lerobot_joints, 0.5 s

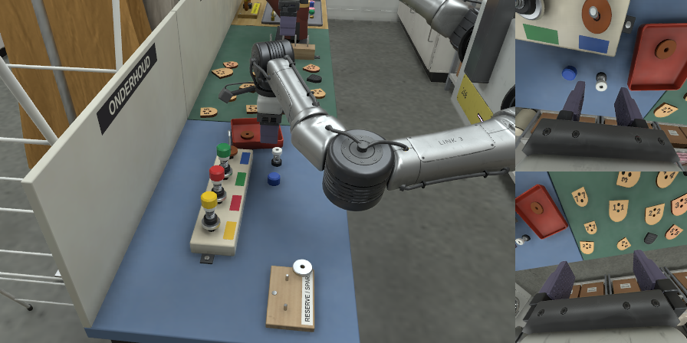R joints 112 43 -93 95 -73 101 -126, 528 -227 242, 0 0 -100, 0 -100 0, 94. L joints 84 25 -77 92 85 -101 66, 548 81 96, 0 0 -100, 0 -100 0, 49. Torso joints 179. Camera 496 900 608, 8 -79 -61, -99 -10 1
{"right_j1.pos": 111.8, "right_j2.pos": 42.8, "right_j3.pos": -92.6, "right_j4.pos": 95.1, "right_j5.pos": -72.9, "right_j6.pos": 100.6, "right_j7.pos": -126.4, "right_grip.pos": 100, "left_j1.pos": 84.3, "left_j2.pos": 24.5, "left_j3.pos": -76.6, "left_j4.pos": 92.1, "left_j5.pos": 85.0, "left_j6.pos": -100.9, "left_j7.pos": 66.4, "left_grip.pos": 53, "t1.pos": 179.4}

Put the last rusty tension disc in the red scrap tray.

{"right_j1.pos": 111.9, "right_j2.pos": 42.8, "right_j3.pos": -92.5, "right_j4.pos": 95.2, "right_j5.pos": -72.8, "right_j6.pos": 100.7, "right_j7.pos": -126.3, "right_grip.pos": 100, "left_j1.pos": 88.8, "left_j2.pos": 18.7, "left_j3.pos": -76.0, "left_j4.pos": 69.4, "left_j5.pos": 84.1, "left_j6.pos": -102.2, "left_j7.pos": 49.8, "left_grip.pos": 53, "t1.pos": 178.3}
